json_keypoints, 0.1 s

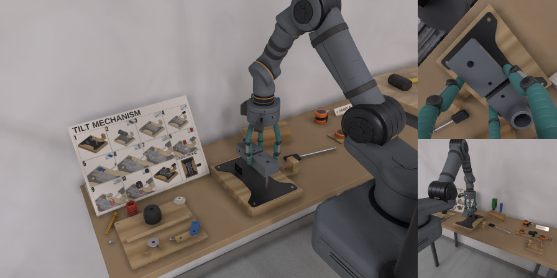R 536 20 129, 0 0 -100, 1 100 0, 79. Base. Camera -222 582 772, 77 -38 -52, -47 -88 -5
{"arm": {"points": [535.9, 19.4, 248.8, 535.9, -30.1, 128.7, 536.5, 69.2, 128.9]}, "base": [0.0, 0.0, 0.000]}

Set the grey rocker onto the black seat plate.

{"arm": {"points": [535.6, 19.1, 217.8, 535.9, -24.4, 97.6, 536.4, 63.4, 98.0]}}
